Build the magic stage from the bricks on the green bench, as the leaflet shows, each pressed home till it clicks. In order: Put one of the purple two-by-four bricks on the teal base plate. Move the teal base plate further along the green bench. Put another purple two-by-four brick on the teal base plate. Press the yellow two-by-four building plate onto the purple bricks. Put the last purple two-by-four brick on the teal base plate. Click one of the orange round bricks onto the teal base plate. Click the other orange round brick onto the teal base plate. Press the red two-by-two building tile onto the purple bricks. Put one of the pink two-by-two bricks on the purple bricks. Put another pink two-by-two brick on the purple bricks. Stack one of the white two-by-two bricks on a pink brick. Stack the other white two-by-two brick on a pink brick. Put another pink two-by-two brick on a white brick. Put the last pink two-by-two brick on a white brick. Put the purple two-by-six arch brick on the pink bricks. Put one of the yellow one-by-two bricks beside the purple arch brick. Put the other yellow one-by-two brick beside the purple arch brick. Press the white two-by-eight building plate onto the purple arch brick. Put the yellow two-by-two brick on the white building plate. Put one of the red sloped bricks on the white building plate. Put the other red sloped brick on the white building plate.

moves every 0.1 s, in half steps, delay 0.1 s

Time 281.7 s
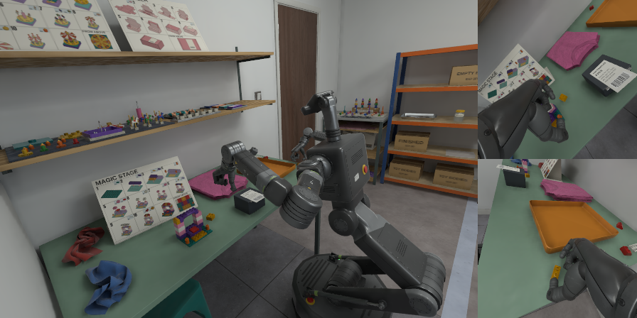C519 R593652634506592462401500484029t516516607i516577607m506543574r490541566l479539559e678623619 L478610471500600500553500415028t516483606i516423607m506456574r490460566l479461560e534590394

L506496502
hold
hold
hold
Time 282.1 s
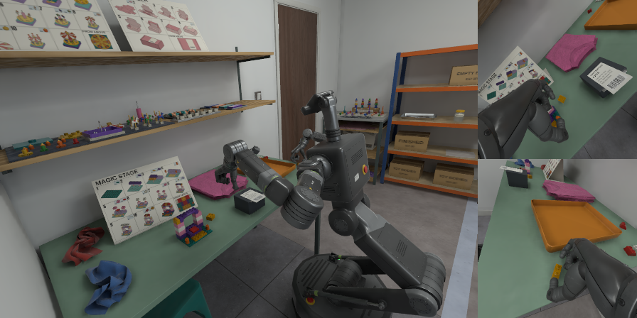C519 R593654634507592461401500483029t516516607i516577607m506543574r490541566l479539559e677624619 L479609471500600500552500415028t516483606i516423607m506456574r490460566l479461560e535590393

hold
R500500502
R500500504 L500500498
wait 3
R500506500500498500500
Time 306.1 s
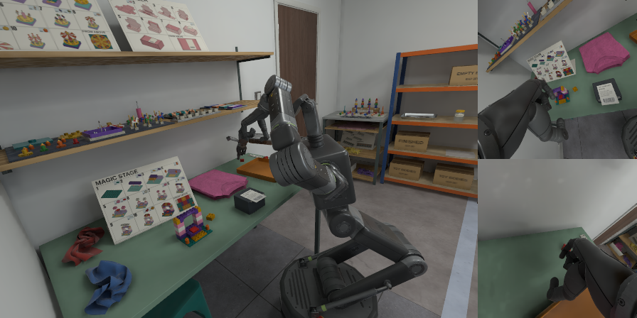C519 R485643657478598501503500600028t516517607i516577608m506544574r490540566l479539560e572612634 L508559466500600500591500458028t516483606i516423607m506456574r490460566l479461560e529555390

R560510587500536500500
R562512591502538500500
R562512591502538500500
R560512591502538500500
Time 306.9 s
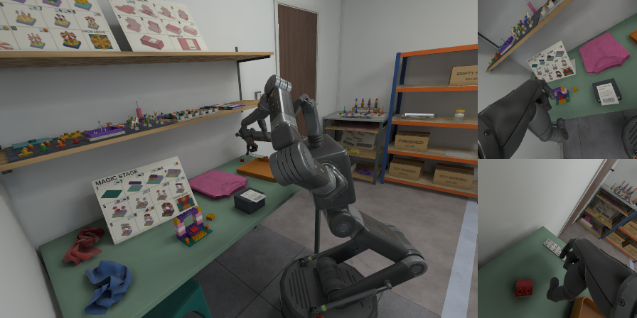C519 R508649694481598511551501586028t516517607i516577608m506544574r490540566l479539560e578608635 L508559466500600500591500458028t516483606i516423607m506456574r490460566l479461560e528555390

R547518568502530500500
R532524549502524500500
R517526525502514500500
R506526508502508500500
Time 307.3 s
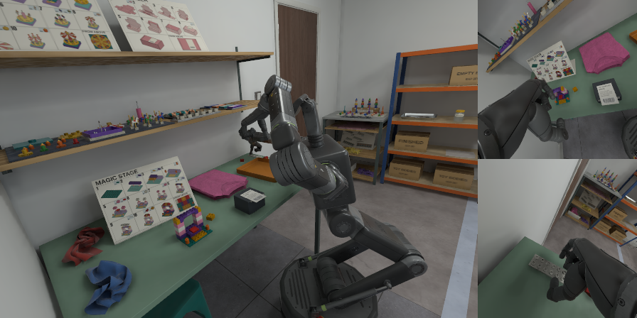C519 R517654707483597515567500574028t516517607i516577608m506544574r490540566l479539560e573612634 L508559466500600500591500458028t516483606i516423607m506456574r490460566l479461560e529555390

hold
R502504496
hold
hold
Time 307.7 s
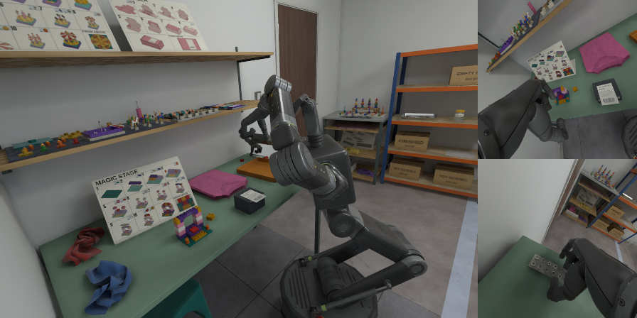C519 R517657707484597516569500573028t516517607i516577608m506544574r490540566l479539560e572613633 L508559466500600500591500458028t516483606i516423607m506456574r490460566l479461560e529555390

hold
R502498496
R502500492
R502502490
R502504490
R502506494
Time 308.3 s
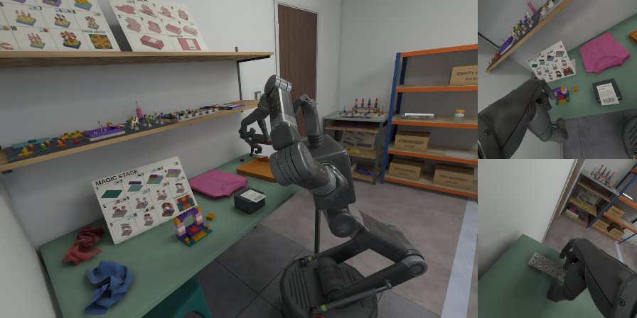C519 R517658706484597516569500573028t516517607i516577608m506544574r490540566l479539560e573613633 L508559466500600500591500458028t516483606i516423607m506456574r490460566l479461560e529555390

R502508498
R500508498
R500510498
R502508498
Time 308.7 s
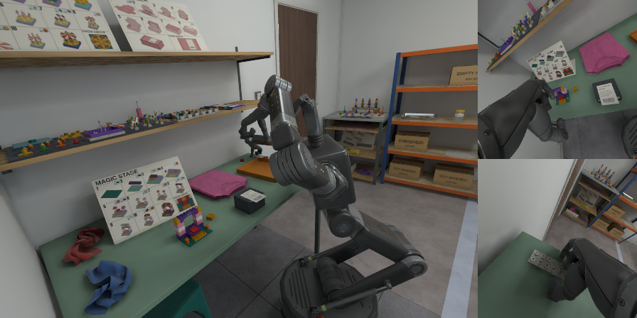C519 R517660706484597516569500573028t516517607i516577608m506544574r490540566l479539560e573614633 L508559466500600500591500458028t516483606i516423607m506456574r490460566l479461560e529555390

R502506498
R502496498
hold
hold
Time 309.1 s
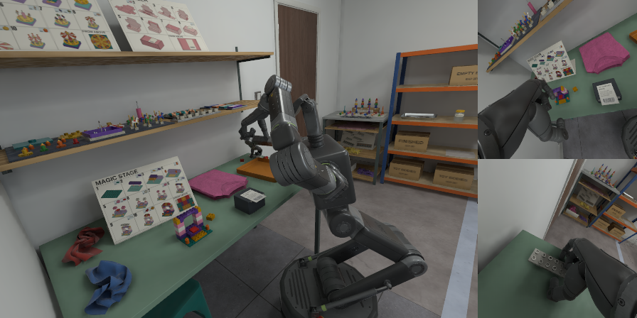C519 R517661706484597516569500573028t516517606i516577608m506544574r490540566l479539560e573614633 L508559466500600500591500458028t516483606i516423607m506456574r490460566l479461560e529555390

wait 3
Rt500501500i500498500
Rt501505500i501495500
R502498498
Rt501504500i501495500
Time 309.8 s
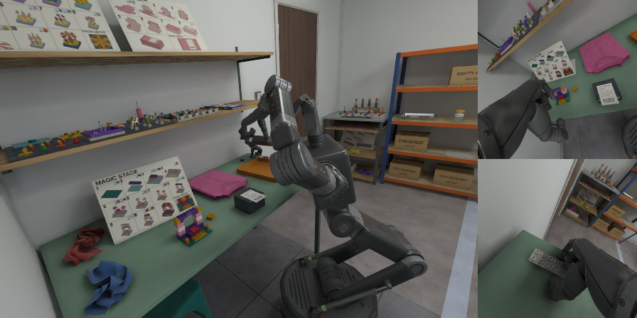C519 R517661706484597516569500573025t516519606i516575608m506544574r490540566l479539560e573614633 L508559466500600500591500458028t516483606i516423607m506456574r490460566l479461560e528555390

Ri500495500
Ri500495500
Rt500498500i501495500
Rt500496500i501495500
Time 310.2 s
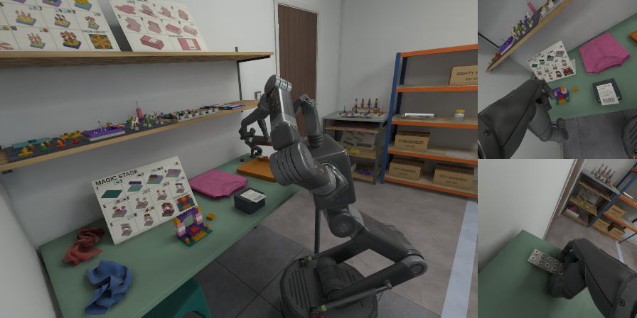C519 R517661706484597516569500573018t517523606i517568608m506544574r490540566l479539560e573614633 L508559466500600500591500458028t516483606i516423607m506456574r490460566l479461560e529555390

R500498498t500499500i500499500
Rt500504499i500498498r500500499l500500499
Rt500506499i500497498m500500497r500500497l501500497
Rt500503500i500498499
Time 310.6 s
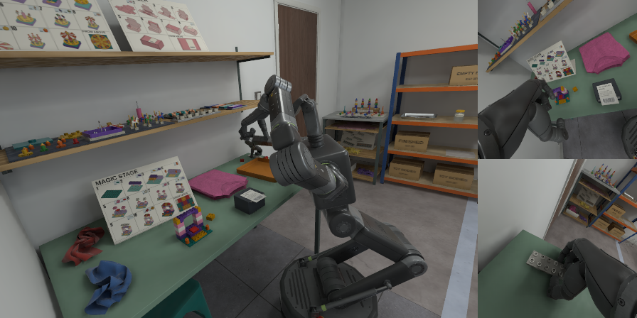C519 R517661706484597516569500573018t517521606i518565608m506544574r490540566l478539559e573614633 L508559466500600500591500458028t516483606i516423607m506456574r490460566l479461560e529555390

R502500500t500502500i500497499m500500497r500500497l501501497
R502500500t500502499i501496498m500500497r500500497
Rt500503499m500500497l500500498
R502498498i501495498m500500497r500500497l500500498
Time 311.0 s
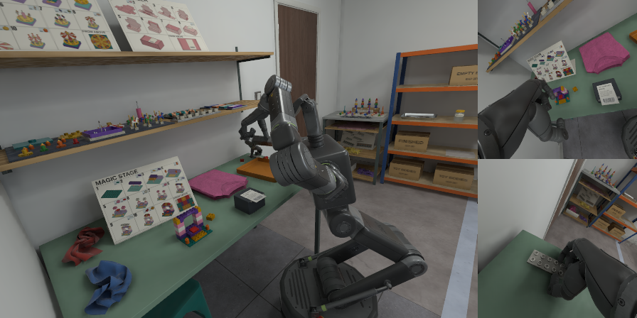C519 R517661706484597516569500573016t517524607i517566608m506544569r490540561l479540556e573614633 L508559466500600500591500458028t516483606i516423607m506456574r490460566l479461560e529555390

Rt500504499i501494498m500500497l500500498
Rm500500497r500501497l500501498
Rm500500497l500501498
Rr500501498
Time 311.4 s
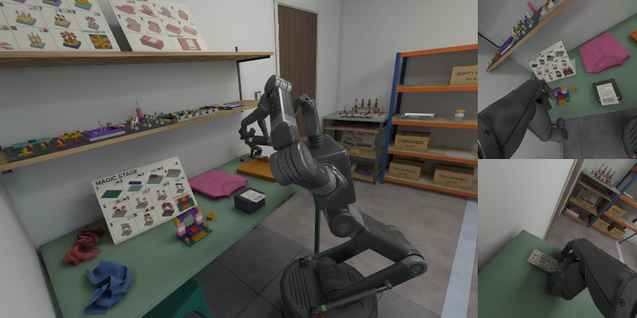C519 R517661706484597516569500573015t517524607i518567608m506544565r490541558l479540553e573614633 L508559466500600500591500458028t516483606i516423607m506456574r490460566l479461560e528555390

Rt499503498m500501498r500501498l500501499
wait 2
R500474496500498500500r499501499l500501499
R498454490500494500500
R484442465500482500500
